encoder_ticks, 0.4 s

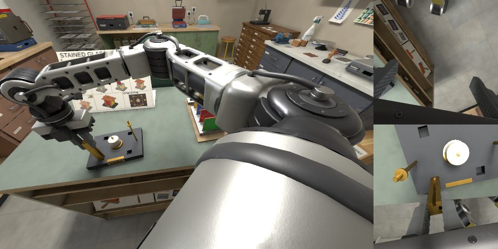R joints 92 19 -95 81 -88 86 100, 489 -54 117, 0 0 -100, -60 -80 0, 18. L joints 136 49 -94 135 -47 91 -95, 237 149 300, 0 0 -100, 0 100 0, 110. Torso joints 466. Base. Head -53 47. Camera 88 -64 459, 41 -55 -73, -80 -60 0
3091,2260,966,2973,1049,3026,3180,18,3594,2607,978,3581,1512,3083,968,110,466,0,0,2048,1446,2579

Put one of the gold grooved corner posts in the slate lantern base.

3083,2260,962,2971,1042,3018,3180,30,3594,2607,978,3581,1512,3083,968,110,466,0,0,2048,1447,2579
